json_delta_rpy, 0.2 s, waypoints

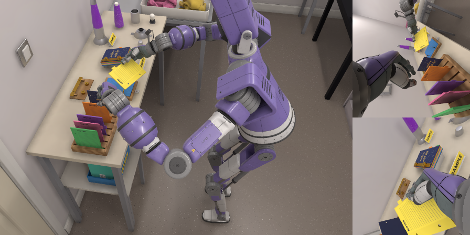R 586 -186 1022, 66 69 -29, 51 -70 -50, 0, tips 12 42 122, 21 43 123, 4 52 127, -12 45 121. L 585 151 1101, 66 -10 -74, 0 99 -13, 13, tips 14 -33 125, 24 -61 125, 6 -61 125, -10 -41 66. Base. Camera 183 949 2012, 8 -64 -77, -99 -14 2

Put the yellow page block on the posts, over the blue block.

{"right": {"position": {"x": 3.1, "y": -11.3, "z": -16.0}, "rotation": {"roll": 6.5, "pitch": 6.8, "yaw": 0.9}, "thumb": {"thumb_x": 6.9, "thumb_y": 28.0, "thumb_z": -15.0}, "index": {"index_x": -3.0, "index_y": -15.9, "index_z": -9.0}, "middle": {"middle_x": 0.8, "middle_y": -16.4, "middle_z": -9.2}, "ring": {"ring_x": -0.1, "ring_y": -1.5, "ring_z": -0.8}}, "left": {"position": {"x": -2.4, "y": 38.7, "z": -31.0}, "rotation": {"roll": 1.2, "pitch": -5.2, "yaw": -4.6}, "grip": 0.14, "thumb": {"thumb_x": -0.6, "thumb_y": 0.7, "thumb_z": 0.1}, "index": {"index_x": 0.0, "index_y": -0.1, "index_z": 0.0}, "middle": {"middle_x": -0.4, "middle_y": -0.1, "middle_z": 0.0}, "ring": {"ring_x": 0.0, "ring_y": 0.0, "ring_z": -0.5}}}
